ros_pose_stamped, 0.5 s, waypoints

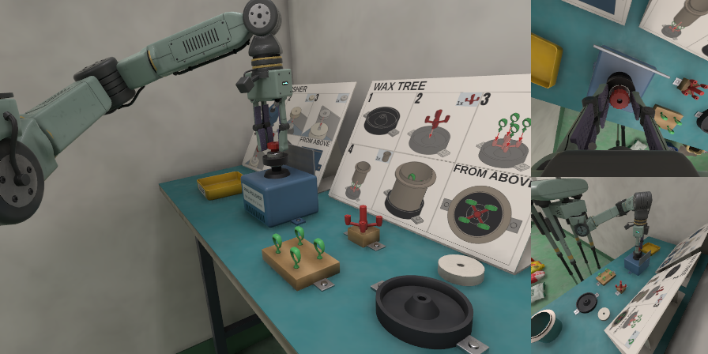R 722 6 165, 0 0 -100, 18 -98 0, 36. Camera 267 -550 305, 58 76 -29, 77 -62 -10
pose: {position: {x: 0.7216, y: 0.0063, z: 0.1649}, orientation: {x: -0.996, y: -0.090, z: 0.001, w: 0.000}}
gripper: {position: 0.0364}

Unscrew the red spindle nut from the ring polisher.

pose: {position: {x: 0.7220, y: 0.0064, z: 0.1650}, orientation: {x: -0.958, y: 0.288, z: 0.001, w: 0.001}}
